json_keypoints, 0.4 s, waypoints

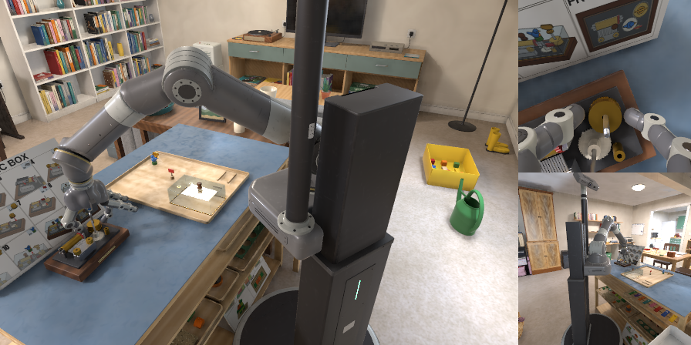R 420 578 865, 23 5 -97, 21 -98 0, 46, tips 0 -36 176, 30 122 160, 0 34 178, -30 124 157. Base. Camera -539 561 1566, 72 -45 -54, -53 -85 0
{"arm": {"points": [392.5, 572.2, 982.0, 413.0, 610.1, 865.2, 426.7, 545.3, 865.4], "thumb": [0.0, -36.0, 175.7], "index": [30.3, 121.9, 159.5], "middle": [0.0, 33.5, 177.9], "ring": [-30.3, 124.4, 157.1]}, "base": [0.0, 0.0, 0.000]}

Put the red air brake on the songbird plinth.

{"arm": {"points": [393.2, 570.1, 1016.9, 413.4, 608.0, 900.1, 427.6, 543.5, 900.2], "thumb": [0.0, -35.6, 175.7], "index": [30.3, 124.5, 157.1], "middle": [0.0, 33.6, 177.8], "ring": [-30.3, 123.7, 157.9]}, "base": [0.0, 0.1, 0.000]}
